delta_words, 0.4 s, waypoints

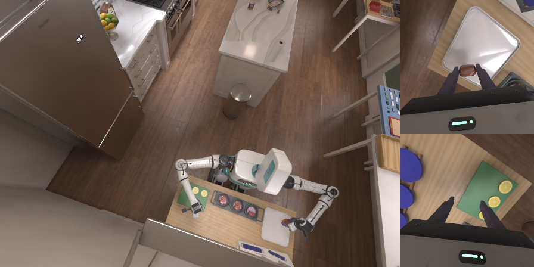R 70 1491 -34, 0 100 0, -5 0 100, 80. L 839 1527 -151, 0 100 -1, -92 0 -38, 53. Base. Camera 1704, 7 92 38, 100 -8 0

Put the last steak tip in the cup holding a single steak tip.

R right 0 L left 151 up 11 away 55 cw 25 close 3 B500500500
